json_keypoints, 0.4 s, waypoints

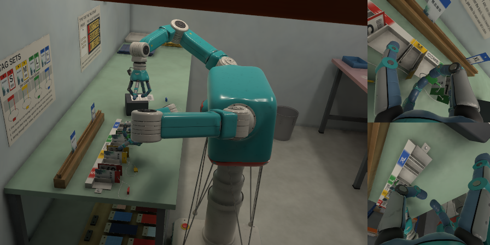R 447 -121 154, -6 24 -97, -100 6 7, 13, tips 0 -13 111, 96 0 108, 0 13 111, -96 0 109. L 459 136 84, 80 -4 -59, 59 -5 80, 9, tips 0 11 111, 76 0 122, 0 -11 111, -76 0 122. Base. Camera 227 1302 788, 0 -89 -46, -100 -5 8
{"right": {"points": [453.8, -149.3, 270.4, 463.2, -121.6, 152.8, 430.8, -119.5, 155.3], "thumb": [0.0, -13.3, 111.3], "index": [96.0, 0.0, 108.5], "middle": [0.0, 12.7, 110.9], "ring": [-96.3, 0.0, 108.5]}, "left": {"points": [362.5, 141.1, 155.7, 467.5, 135.6, 96.0, 450.3, 137.0, 72.7], "thumb": [0.0, 11.0, 110.7], "index": [75.8, 0.0, 121.8], "middle": [0.0, -11.5, 110.8], "ring": [-75.8, 0.0, 121.8]}, "base": [0.0, 0.0, 0.000]}

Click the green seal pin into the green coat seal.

{"right": {"points": [409.6, -220.2, 301.3, 448.1, -200.9, 188.1, 416.2, -201.0, 181.9], "thumb": [0.0, -13.2, 111.3], "index": [96.0, 0.0, 108.4], "middle": [0.0, 12.6, 111.0], "ring": [-96.4, 0.0, 108.8]}, "left": {"points": [363.7, 126.8, 170.8, 426.0, 125.3, 67.8, 408.2, 126.8, 58.9], "thumb": [0.0, -4.8, 97.2], "index": [75.7, 0.0, 121.8], "middle": [0.0, 12.5, 87.8], "ring": [-75.5, 0.0, 121.9]}, "base": [0.1, 0.0, 0.000]}
